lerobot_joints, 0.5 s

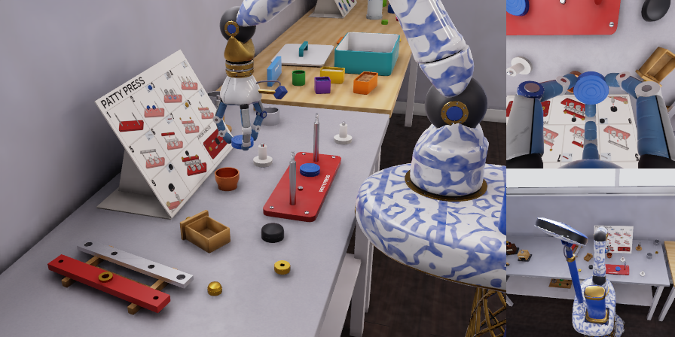R joints 1 22 0 106 1 52 -61, 496 -3 154, 0 1 -100, 50 86 1, 45, tips 0 -30 146, 27 15 147, -27 15 146. Torso joints 576. Base. Camera 83 1106 669, 30 -84 -45, -95 -32 -3
{"j1.pos": 0.6, "j2.pos": 21.8, "j3.pos": -0.1, "j4.pos": 106.1, "j5.pos": 0.6, "j6.pos": 52.3, "j7.pos": -60.9, "grip.pos": 31, "thumb_x.pos": 0.0, "thumb_y.pos": -29.7, "thumb_z.pos": 146.2, "index_x.pos": 26.7, "index_y.pos": 15.3, "index_z.pos": 146.5, "middle_x.pos": -26.7, "middle_y.pos": 15.2, "middle_z.pos": 146.1, "t1.pos": 575.7, "forward.pos": 0.0, "left.pos": 0.0, "turn_left.pos": 0.0}

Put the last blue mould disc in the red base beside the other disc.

{"j1.pos": 6.6, "j2.pos": 9.2, "j3.pos": -2.3, "j4.pos": 125.4, "j5.pos": 0.5, "j6.pos": 46.1, "j7.pos": -69.0, "grip.pos": 21, "thumb_x.pos": 0.0, "thumb_y.pos": -22.1, "thumb_z.pos": 143.7, "index_x.pos": 16.0, "index_y.pos": 9.2, "index_z.pos": 142.7, "middle_x.pos": -16.3, "middle_y.pos": 9.4, "middle_z.pos": 142.5, "t1.pos": 575.6, "forward.pos": 0.0, "left.pos": 0.0, "turn_left.pos": 0.0}
